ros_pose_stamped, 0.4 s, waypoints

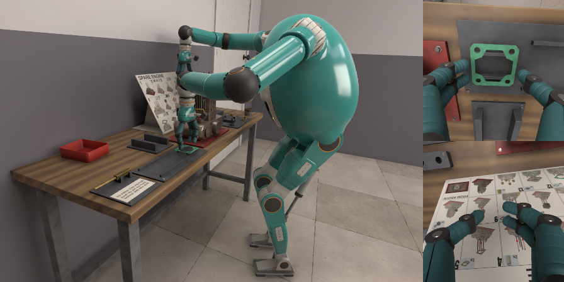R 516 -257 913, 0 0 -100, 46 89 0, 25, tips 0 -22 145, 12 20 147, -12 20 146. L 452 202 724, 0 0 -100, 41 91 0, 67, tips 0 42 146, 12 -41 146, -12 -41 147. Base. Camera 347 1138 1063, 1 -94 -33, -100 -2 4
right_pose: {position: {x: 0.5162, y: -0.2571, z: 0.9128}, orientation: {x: 0.235, y: 0.972, z: 0.001, w: 0.001}}
right_gripper: {position: 0.0250}
right_thumb: {thumb_x: 0.0000, thumb_y: -0.0218, thumb_z: 0.1454}
right_index: {index_x: 0.0115, index_y: 0.0204, index_z: 0.1466}
right_middle: {middle_x: -0.0115, middle_y: 0.0202, middle_z: 0.1464}
left_pose: {position: {x: 0.4525, y: 0.2024, z: 0.7244}, orientation: {x: -0.208, y: -0.978, z: 0.000, w: 0.002}}
left_gripper: {position: 0.0665}
left_thumb: {thumb_x: 0.0000, thumb_y: 0.0425, thumb_z: 0.1456}
left_index: {index_x: 0.0115, index_y: -0.0410, index_z: 0.1465}
left_middle: {middle_x: -0.0115, middle_y: -0.0413, middle_z: 0.1465}
base: {forward: 0.0000, left: 0.0000, turn_left: 0.000}

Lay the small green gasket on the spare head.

right_pose: {position: {x: 0.5152, y: -0.2570, z: 0.9121}, orientation: {x: 0.235, y: 0.972, z: 0.004, w: -0.002}}
right_gripper: {position: 0.0247}
right_index: {index_x: 0.0115, index_y: 0.0198, index_z: 0.1465}
right_middle: {middle_x: -0.0115, middle_y: 0.0202, middle_z: 0.1463}
left_pose: {position: {x: 0.4522, y: 0.2026, z: 0.7117}, orientation: {x: -0.208, y: -0.978, z: 0.000, w: 0.001}}
left_gripper: {position: 0.0668}
left_thumb: {thumb_x: 0.0000, thumb_y: 0.0420, thumb_z: 0.1460}
left_index: {index_x: 0.0115, index_y: -0.0411, index_z: 0.1465}
left_middle: {middle_x: -0.0115, middle_y: -0.0412, middle_z: 0.1469}
base: {forward: -0.0003, left: 0.0003, turn_left: 0.000}
